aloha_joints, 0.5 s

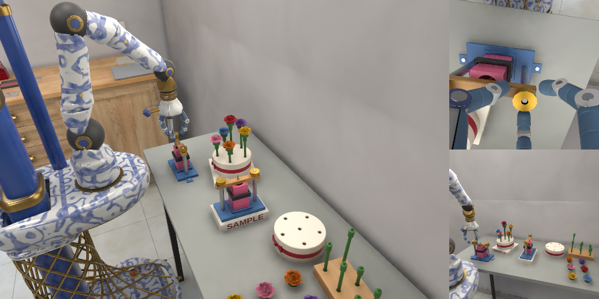R joints 14 2 27 132 -1 46 -51, 359 63 131, 0 0 -100, 44 90 0, 41, tips 0 -28 147, 25 15 146, -24 14 146. Torso joints 536. Base. Camera 77 -1016 735, 35 77 -53, 90 -44 -5
[0.249, 0.037, 0.463, 2.308, -0.024, 0.797, -0.887, 0.29, 0.000, -0.028, 0.147, 0.025, 0.015, 0.146, -0.024, 0.014, 0.146, 0.536, 0.000, 0.000, 0.000]

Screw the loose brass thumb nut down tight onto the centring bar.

[0.268, 0.038, 0.485, 2.307, -0.031, 0.798, -2.066, 0.29, 0.000, -0.028, 0.147, 0.025, 0.014, 0.146, -0.024, 0.014, 0.146, 0.536, 0.000, 0.000, 0.000]
